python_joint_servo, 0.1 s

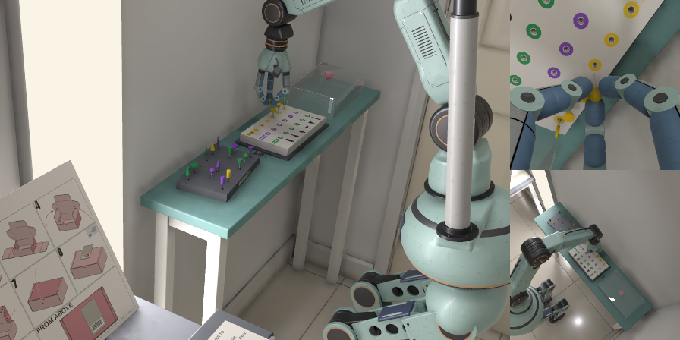R joints 5 18 95 2 56 -8, 486 -44 98, 1 1 -100, 100 2 1, 8, tips 0 -11 147, 10 6 147, -11 6 146. Torso joints 157. Base. Camera -288 1576 872, 39 -78 -49, -87 -48 9
arm.servo_j([0.095, 0.316, 1.654, 0.033, 0.972, -0.137])
arm.gripper.move(0.008)
arm.move_thumb(0.000, -0.011, 0.147)
arm.move_index(0.010, 0.006, 0.147)
arm.move_middle(-0.011, 0.006, 0.146)
torso.move(0.157)
base.move(0.000, 0.000, 0.000)

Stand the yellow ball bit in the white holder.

arm.servo_j([0.095, 0.338, 1.660, 0.027, 0.947, -0.131])
arm.gripper.move(0.000)
arm.move_thumb(0.000, -0.007, 0.145)
arm.move_index(0.005, 0.002, 0.143)
arm.move_middle(-0.006, 0.003, 0.143)
